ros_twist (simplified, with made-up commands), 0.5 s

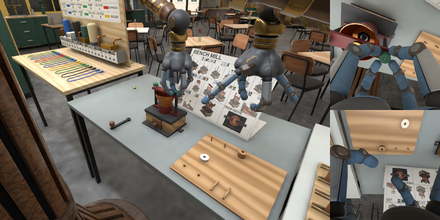R 499 -370 1047, 0 0 -100, 71 71 0, 46, tips 0 -33 163, 146 0 158, 0 33 163, -146 0 158. L 519 -55 987, 0 0 -100, 90 -44 0, 31, tips 0 25 179, 25 0 179, 1 -25 179, -25 0 179. Base. Camera -72 -517 1343, 64 57 -52, 67 -74 0

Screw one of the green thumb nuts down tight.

right_twist: {linear: {x: 0.000, y: 0.001, z: 0.001}, angular: {x: 0.01, y: 0.00, z: 0.00}}
right_gripper: {position: 0.046}
right_thumb: {thumb_x: 0.000, thumb_y: 0.000, thumb_z: 0.000}
right_index: {index_x: 0.000, index_y: 0.000, index_z: 0.000}
right_middle: {middle_x: 0.000, middle_y: 0.000, middle_z: 0.000}
right_ring: {ring_x: 0.000, ring_y: 0.000, ring_z: 0.000}
left_twist: {linear: {x: -0.001, y: 0.000, z: 0.001}, angular: {x: 0.00, y: 0.00, z: 1.79}}
left_gripper: {position: 0.031}
left_thumb: {thumb_x: 0.000, thumb_y: 0.000, thumb_z: 0.000}
left_index: {index_x: 0.000, index_y: 0.000, index_z: 0.000}
left_middle: {middle_x: 0.000, middle_y: 0.000, middle_z: 0.000}
left_ring: {ring_x: 0.000, ring_y: 0.000, ring_z: 0.000}
cmd_vel: {linear: {x: 0.000, y: 0.000}, angular: {z: 0.000}}
